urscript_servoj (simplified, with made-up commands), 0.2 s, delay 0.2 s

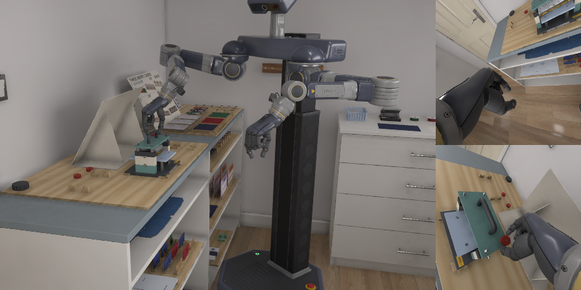R joints 46 99 -99 109 57 -71 84, 512 -177 138, 0 0 -100, 98 -20 0, 17, tips 15 24 125, 15 70 125, 6 43 73, -10 40 64, -21 39 59. L joints 97 88 -91 124 82 -54 9, 387 300 143, 0 0 -100, -94 34 0, 12, tips 15 -28 124, 15 -66 125, 6 -44 74, -10 -40 66, -22 -39 59. Torso joints 590. Base. Camera 1334 1346 569, -58 -77 -27, -80 60 1
right: servoj([0.7988, 1.7212, -1.7363, 1.8962, 0.9991, -1.2353, 1.4616])
right: rq_move(209)
right: set_thumb([0.015, 0.024, 0.125])
right: set_index([0.015, 0.070, 0.125])
right: set_middle([0.006, 0.043, 0.073])
right: set_ring([-0.010, 0.040, 0.064])
right: set_little([-0.021, 0.039, 0.059])
left: servoj([1.6861, 1.5315, -1.5887, 2.1599, 1.4291, -0.9414, 0.1590])
left: rq_move(223)
left: set_thumb([0.015, -0.028, 0.124])
left: set_index([0.015, -0.066, 0.125])
left: set_middle([0.006, -0.044, 0.074])
left: set_ring([-0.010, -0.040, 0.066])
left: set_little([-0.022, -0.039, 0.059])
set_torso([0.590])
set_base([0.000, 0.000, 0.0000])

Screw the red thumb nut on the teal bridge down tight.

right: servoj([0.7983, 1.7196, -1.7374, 1.8950, 0.9976, -1.2346, 1.4618])
right: rq_move(255)
right: set_thumb([0.015, 0.036, 0.125])
right: set_index([0.016, 0.059, 0.125])
right: set_middle([0.006, 0.044, 0.073])
right: set_ring([-0.010, 0.040, 0.066])
left: rq_move(222)
left: set_ring([-0.010, -0.041, 0.065])
left: set_little([-0.021, -0.039, 0.059])
set_base([0.000, 0.000, -0.0006])
